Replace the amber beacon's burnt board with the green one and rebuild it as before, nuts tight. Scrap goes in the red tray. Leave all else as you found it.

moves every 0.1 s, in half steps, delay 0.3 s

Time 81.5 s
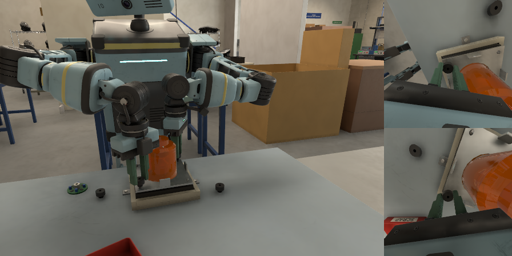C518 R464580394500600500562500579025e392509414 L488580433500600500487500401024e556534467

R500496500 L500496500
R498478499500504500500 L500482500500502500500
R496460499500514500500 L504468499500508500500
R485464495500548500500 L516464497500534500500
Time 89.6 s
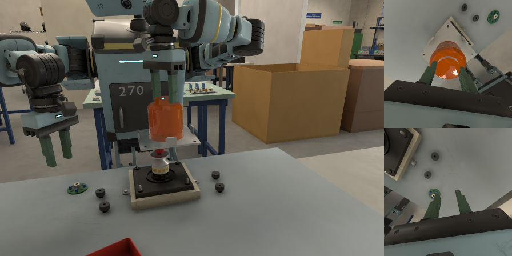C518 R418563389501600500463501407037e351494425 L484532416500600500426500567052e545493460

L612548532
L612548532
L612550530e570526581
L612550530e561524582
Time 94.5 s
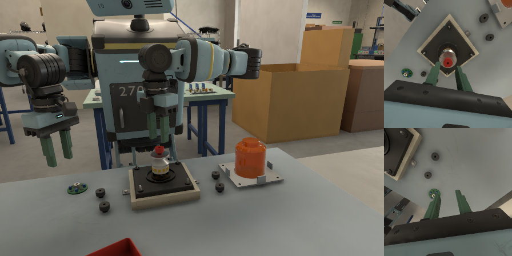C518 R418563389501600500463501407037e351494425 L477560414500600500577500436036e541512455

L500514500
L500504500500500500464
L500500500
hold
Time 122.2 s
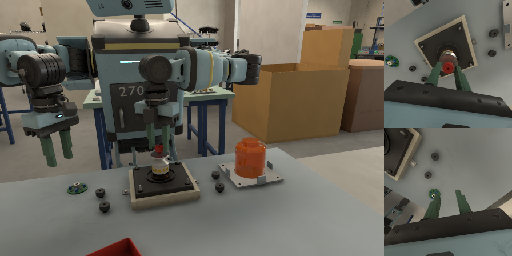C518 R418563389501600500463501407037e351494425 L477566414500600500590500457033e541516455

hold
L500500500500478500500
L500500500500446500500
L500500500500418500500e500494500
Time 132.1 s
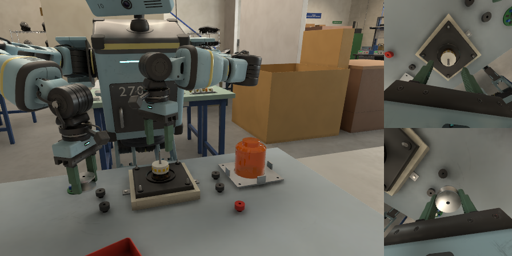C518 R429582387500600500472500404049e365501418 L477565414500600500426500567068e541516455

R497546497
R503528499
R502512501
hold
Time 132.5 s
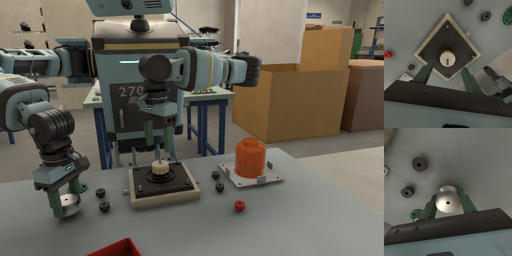C518 R421594382500600500472500404049e360508419 L477565414500600500426500567068e541517455

hold
R500502500500500500521 L503516499
L503536499
L503558499
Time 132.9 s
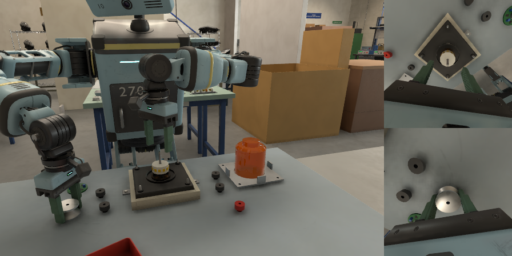C518 R421596382500600500472500404050e361510418 L477565414500600500426500567068e541517455

R500496500 L501568498
R500486500e502486501 L500558500e499522504
R500468500 L500540500
R500442500 L500518500
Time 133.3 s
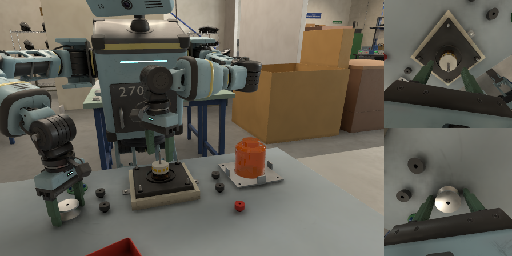C518 R421596382500600499473499404071e361510418 L477574414500600501425500567068e541521456

R499428502 L499508502500500500460
R500434500 L500498500500500500460
R500458500 L500498500500500500460
R501480498 L500500500500500500460
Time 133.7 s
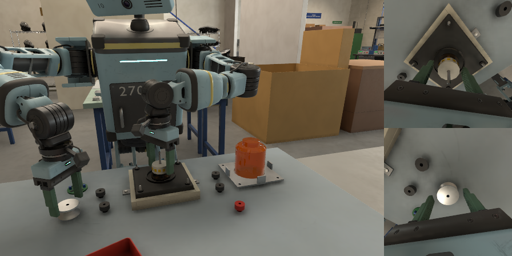C518 R421587382500600499473499404071e360506419 L477582414500600500425500567067e541525456

L500500500500500500490
R500500500 L500500500500500500490
L500500500500500500490
hold
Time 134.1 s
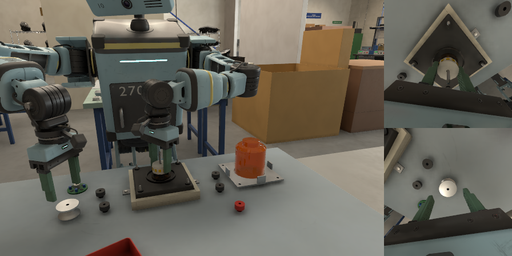C518 R421579382500600500472500404071e358502420 L477581414500600500426500567046e541525456

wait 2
L500482500
R502500501500500500461 L500458500
R515496507500496500500e512492496 L501428498
R532490517500490500500e522488493 L504412499
R557482532499484502500e533486490 L517414493500498500500
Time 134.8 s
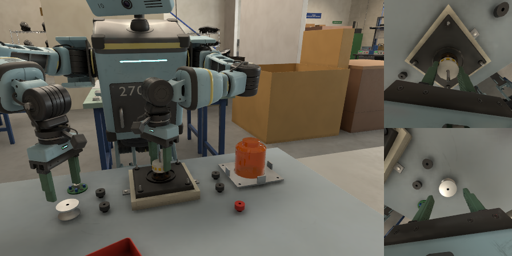C518 R421579382500600500472500404071e358502420 L477579414500600500425500567046e541524456

R580474544500478500500e549482487 L537428483500494500500
R595470551500472500500e562482485 L567462470501490498500
R598470554502470501500e568482487 L594492460500484500500
R598472554502472501500e573484489 L608510454500482500500
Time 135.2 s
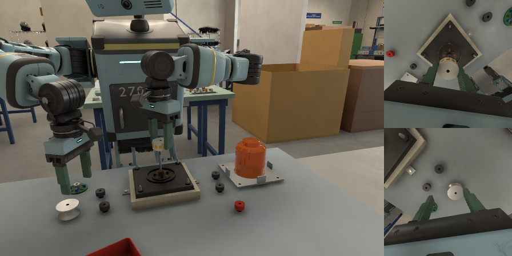C518 R430577387500600499481499402065e362500419 L480561413500600500425500566046e542516456

R597470552500472500500e577484492 L611512453498482499500
R596470554500472500500e580486495 L611514453499482497500
R594470553501472498500e580486500 L612512451501482498500
R587472548501474498500 L607510452500482500500
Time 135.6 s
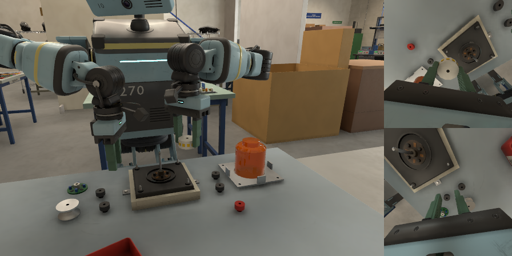C518 R451570399499600500502500400032e377496416 L500560405500600501418499557046e550513460

R577478541500478500500 L601510456498482499500
R550496527500486500500 L579508467498488499500
R525510515500492500500 L549506479498492499500
R507510504 L523502489
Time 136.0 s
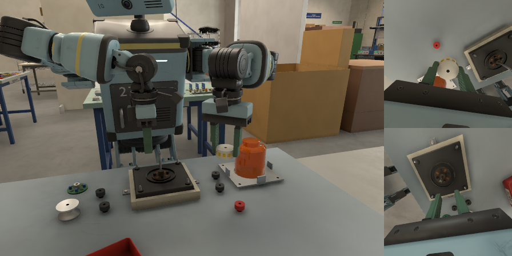C518 R471564410500600500523500403032e394493416 L524562395500600501411499545046e556514463

L506500496
hold
hold
hold
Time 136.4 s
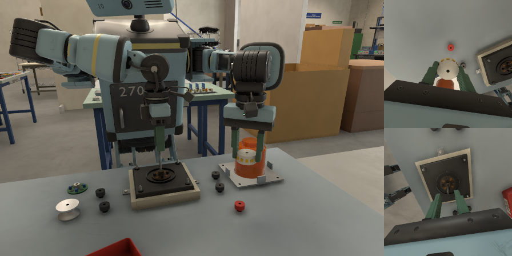C518 R476565413499600500528500404032e401494417 L534563391500600500408500540046e557514464

R502516501
R502534501
R502556501e508524496
R503568499e510530497
R500562500e508532496
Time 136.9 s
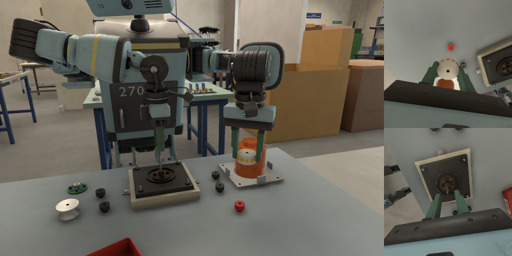C518 R476566413499600500528500404032e401495417 L534563391500600500408500540046e557514464

R500544500e505524497
R500530500e503516499
R500520500e503510499
hold
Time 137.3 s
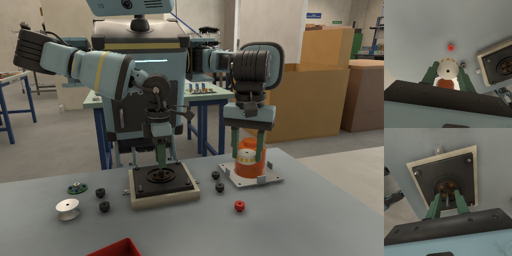C518 R476579413499600500528500404032e403501416 L534563391500600500408500540046e557514464

R500504500
hold
R500500500500502500468
hold
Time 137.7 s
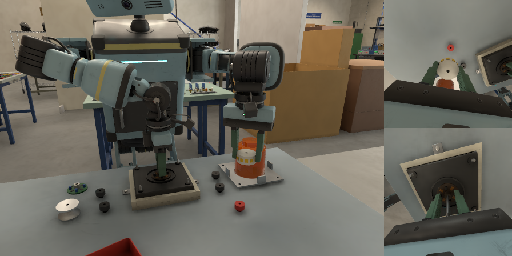C518 R476584413499600500528500404032e404504416 L534564391500600500408500540046e557514464

R500500500
hold
hold
hold
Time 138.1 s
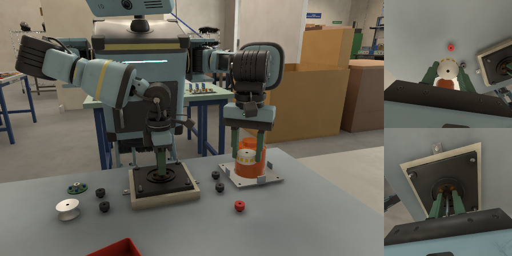C518 R476584413499600499527500404017e404504416 L534563391500600500408500540046e557514464

R500482500
R500460500
R500430500
R501410498e491450508
R499400497e488442511
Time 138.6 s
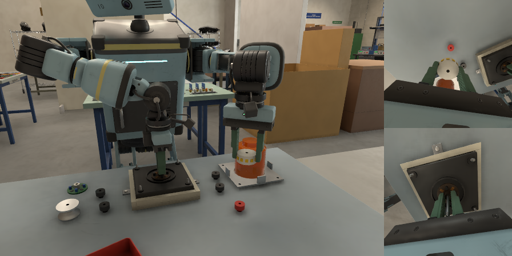C518 R476582413499600499527500404016e404503416 L534563391500600500408500540046e557514464

R497406490e486452510
R487436470e484472505
R475474449
R464514426
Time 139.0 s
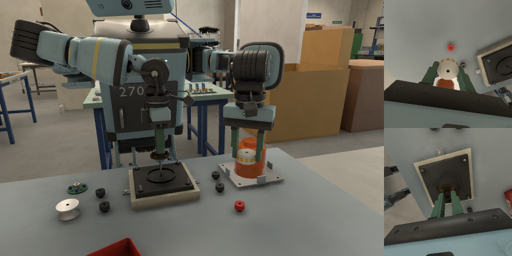C518 R476565413500600500527500404016e401494417 L534563391500600500408500540046e557514464

R457536409
R451550401
R451550401e484536492
R453550402e496532494
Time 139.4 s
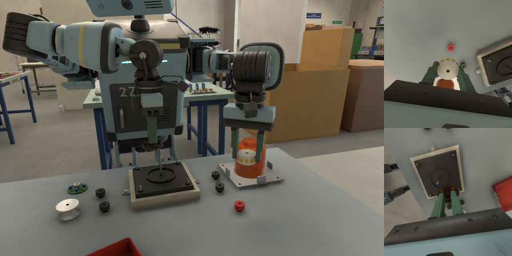C518 R471557403499600500527500404016e397492417 L534563391500600500408500540046e557514464

R453550402
R452550404
R455546409
R467536430
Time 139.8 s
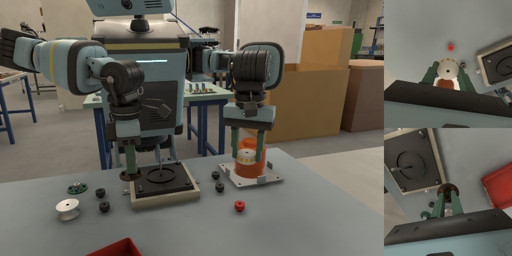C518 R462567384499600500527500404016e394500415 L534563391500600500408500540046e557514464

R479524455
R493510478
hold
hold
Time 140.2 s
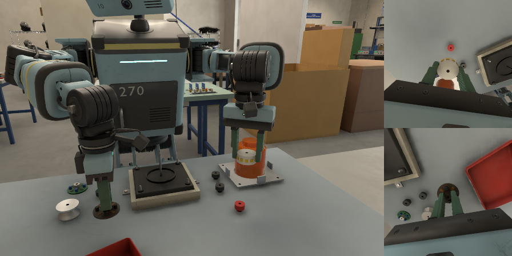C518 R452578363499600501527501404016e397510414 L534563391500600500408500540046e557514464

R500498500
hold
hold
B504500500
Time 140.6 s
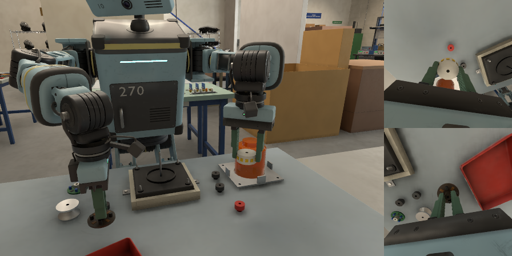C518 R451579360499600500527500404016e398511414 L534563391500600500408500540046e557514464

B515500500
B530500500
B544500500
B554500500
B557500500
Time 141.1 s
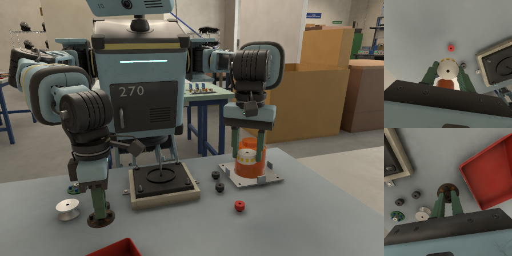C518 R451578359499600499527499404016e398511412 L534563390500600499408500540046e558514462

L500500500502500501500 B553500500
B543500500
L499496504 B529500500
B513500500
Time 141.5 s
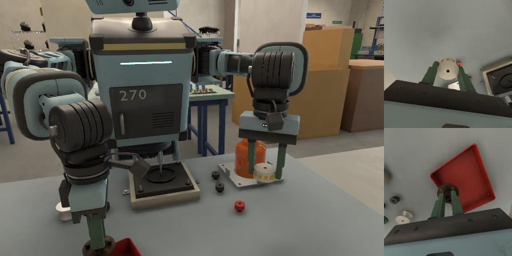C518 R458579337499600500527500404016e404511391 L540564368500600500408500540046e564514441

hold
hold
L499496504498500499500
hold
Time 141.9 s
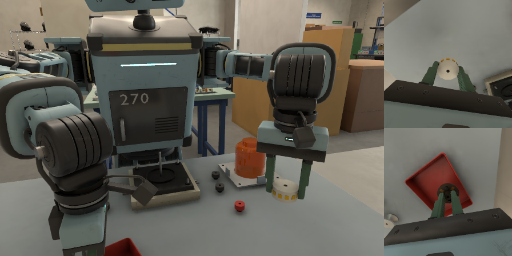C518 R462580323499600500527501404016e408511378 L544564354500600501408499540046e567514428

hold
hold
hold
hold
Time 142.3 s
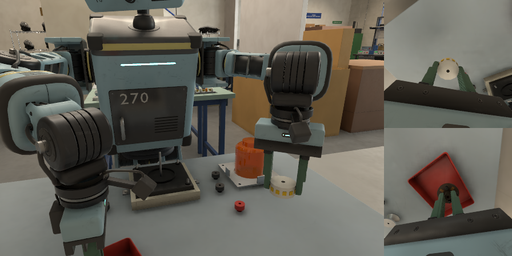C518 R461579325499600500527500404016e408511379 L544563356500600500408500540046e567514428

hold
R500520500
R500542500
R500554500
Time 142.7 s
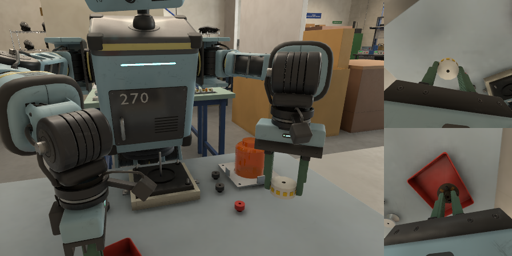C518 R461579325499600500527500404016e408511379 L544563356500600500408500540046e567514428

R500554500
R500542500
R500526500
R500510500
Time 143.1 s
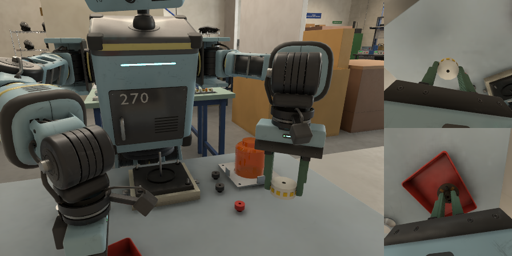C518 R461586324499600500527500404016e409516379 L544563356500600500408500540046e567514428

hold
hold
R499506502500500500516
hold
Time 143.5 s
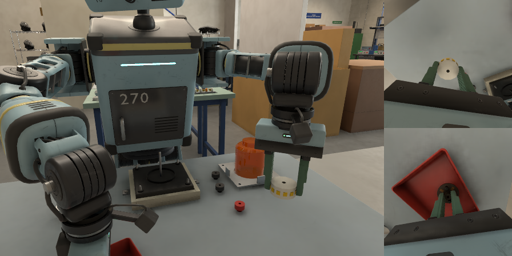C518 R461592324499600500527500404016e410519379 L544563356500600500408500540046e567514428

hold
hold
R500500500
R500484500
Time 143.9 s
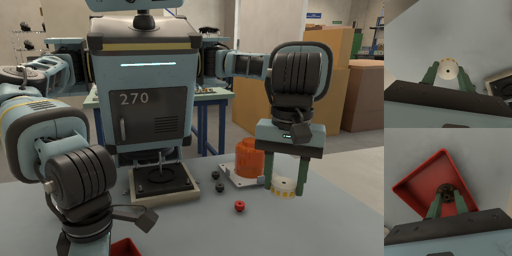C518 R461592325500600500527500404032e410519379 L544563356500600500408500540046e567514428

R497462501
R489440515e464452494
R476436534
R461460559
R448488578
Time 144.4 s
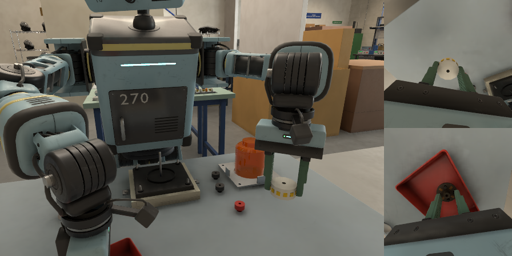C518 R461590325499600500527500404032e409517379 L544563355500600500408500540046e567514428

R440504590e399478512
R434506600e398476520
R429506609e398482527
R428508613e401490532
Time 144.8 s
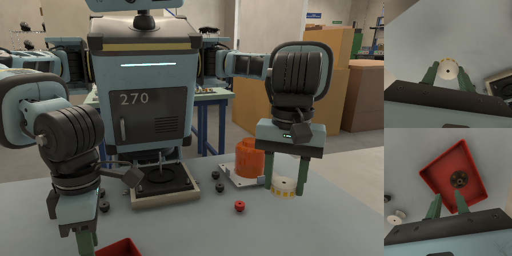C518 R454580336499600499527499404032e392508378 L544563356500600500408500540046e567514428

R429510609e410496535
R430508607e414498541
R441506594
R457504570
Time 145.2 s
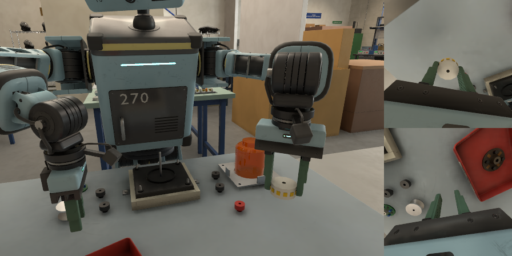C518 R439581358499600499527499404032e370504383 L544563356500600500408500540046e567514428

R474504540
R489502515
R499502504503500499500
hold
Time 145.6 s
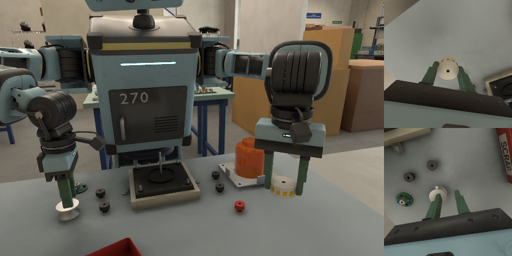C518 R426583377500600499527499404032e355504391 L544563356500600500408500540046e567514428

R500500500
B496500500
B484500500
B469499500
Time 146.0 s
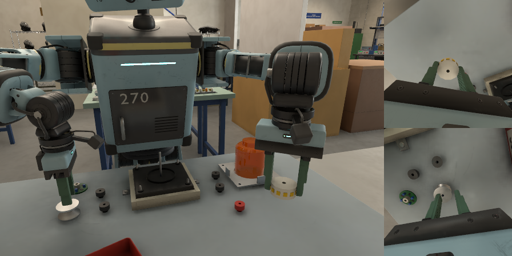C518 R425583379500600500527500404032e353505392 L544563355500600500408500540046e567514428

B455498500
B447498500
B445499500
B450499500
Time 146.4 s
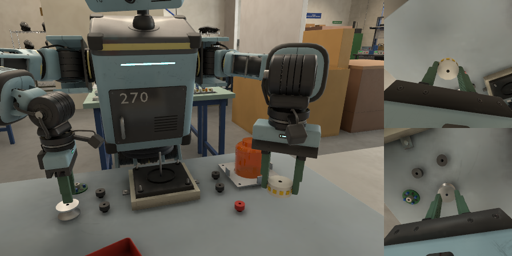C518 R423583384500600501527501404032e351505398 L543564360500600501408499540046e565514434

B460499500
B474499500
hold
hold
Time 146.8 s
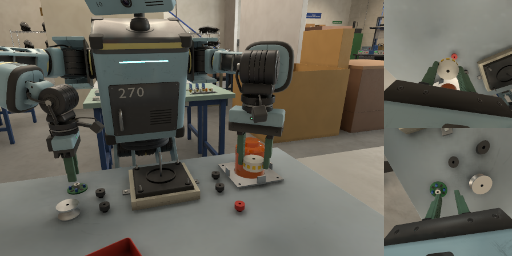C518 R416583407500600500527500404032e344505420 L535563384500600500408500540046e558514456

hold
hold
hold
hold
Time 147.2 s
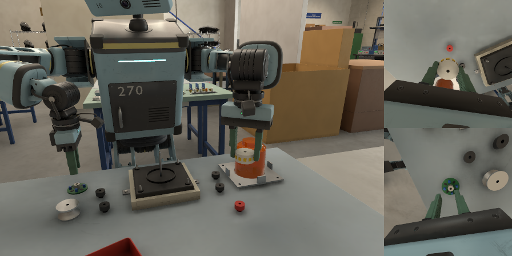C518 R414583413500600500527500404032e342505426 L533563390500600500408500540046e556514463

hold
hold
hold
hold
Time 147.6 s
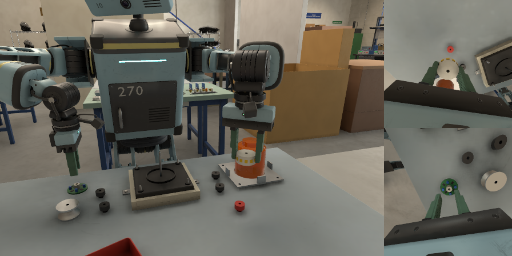C518 R414583413500600500527500404032e342505426 L533563390500600500408500540046e556514462

R499514497
R500530494
R500540494
R501538498
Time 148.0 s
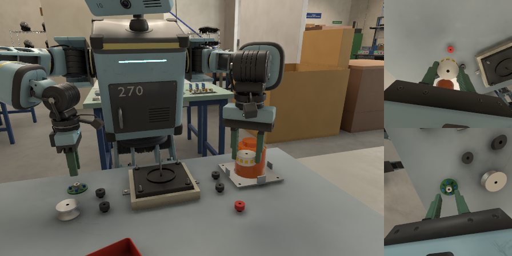C518 R414583413500600500527500404032e342505426 L533563390500600500408500540046e556514462

R500530500
R500522500
hold
R500504500
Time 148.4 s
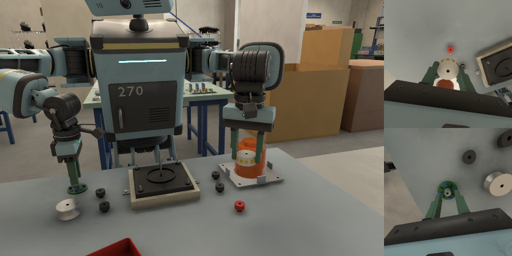C518 R414590412500600500527500404032e343508425 L533563390500600500408500540046e556514462

hold
R500500500500500500468
hold
hold
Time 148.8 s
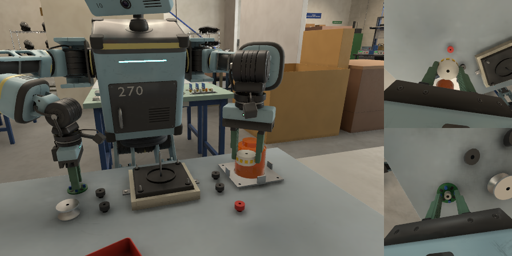C518 R414593412500600500527500404032e344510424 L533563390500600500408500540046e556514462

hold
hold
hold
hold
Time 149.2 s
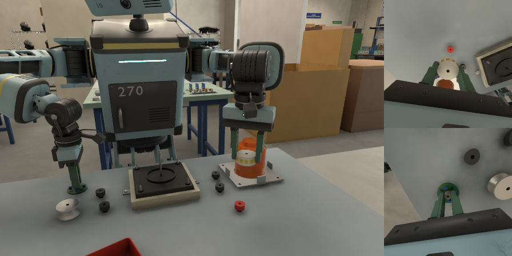C518 R414593412500600500527500404016e344510424 L533563390500600500408500540046e556514462

hold
R500478500
R504454499
R527432501500508500500e517464493
R559422501500516500500e543456479
R590430501499524502500e578460463
R611448502502528501500e601468458
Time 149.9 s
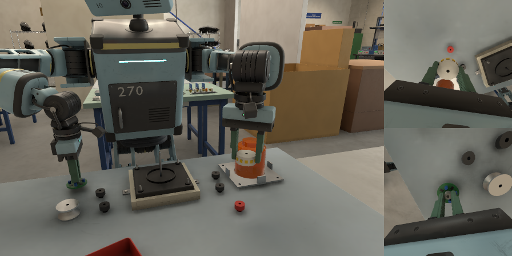C518 R415587412500600500526500403016e343508425 L533563390500600500408500540046e556514462

R622458501502532501500
R625456500500532500500
R624458502500532500500
R622458501498532499500e615476490
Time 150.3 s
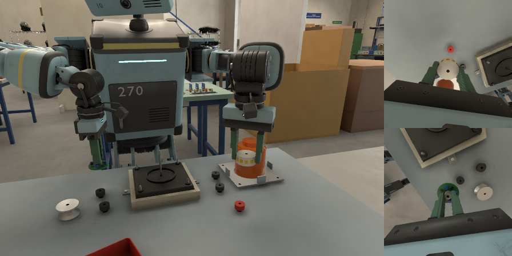C518 R435573412500600500508500400016e358500418 L533563390500600500408500540046e556514462

R618458502498532499500e612474500
R605464502499528497500e599480506
R571486501501518498500
R538504500500510500500
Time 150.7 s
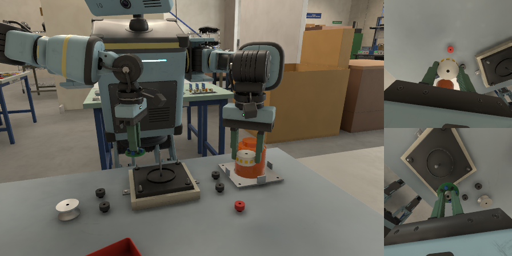C518 R462564413499600500483500401016e384495414 L533563390500600500408500540046e556514462

R513506500
hold
hold
hold
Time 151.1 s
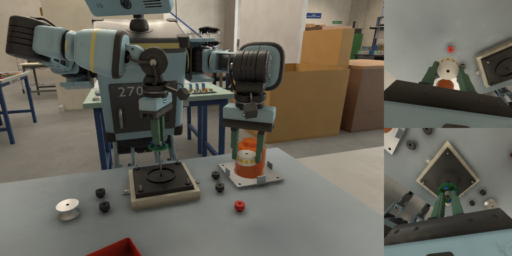C518 R476561414499600500471500404016e400493415 L533563390500600500408500540046e556514462

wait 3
R501508498
R503514497
R503516499
R500512500
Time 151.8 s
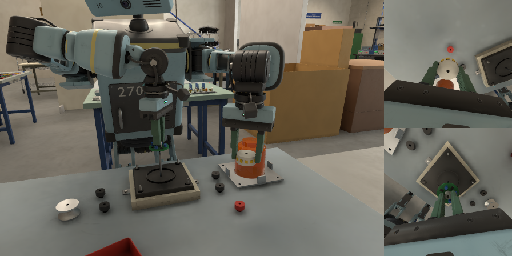C518 R476561414499600500471500404016e400493415 L533563390500600500408500540046e556514462

R500512500
R500510500
hold
hold
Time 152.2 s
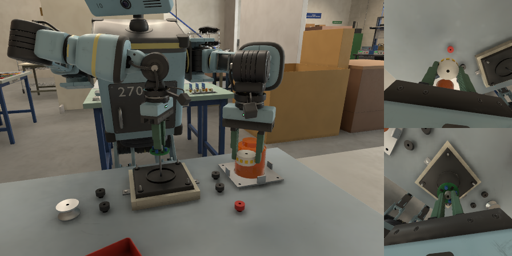C518 R476564413499600500471500404016e401495415 L533563390500600500408500540046e556514462

hold
R500514500
R500530500
R500550500
R500560500
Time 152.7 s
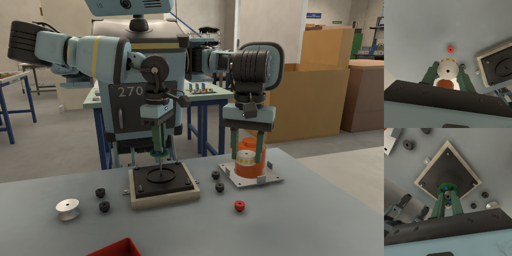C518 R476565413499600500471500404016e401496415 L533563390500600500408500540046e556514462

R500560500e505528497
R500550500e509522499
R502534501e504516499
R499522502e503514499
